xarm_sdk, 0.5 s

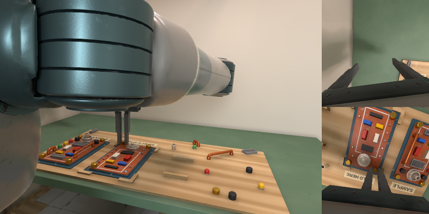R 608 -92 37, 0 0 -100, 1 100 0, 16. L 804 276 112, 0 0 -100, 8 -100 0, 128. Base. Camera -135 -332 328, 97 13 -20, 14 -99 3
right.set_servo_cartesian([607.6, -91.6, 37.3, -179.8, 0.1, 179.6])
right.set_gripper_position(108)
left.set_servo_cartesian([804.5, 275.7, 111.8, -180.0, -0.1, 4.8])
left.set_gripper_position(850)
base.move(0.0, 0.0, 0.0)

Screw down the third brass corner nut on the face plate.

right.set_servo_cartesian([607.3, -91.4, 37.3, -179.7, 0.1, 107.9])
right.set_gripper_position(0)
left.set_servo_cartesian([804.2, 275.7, 112.0, -180.0, -0.1, 4.8])
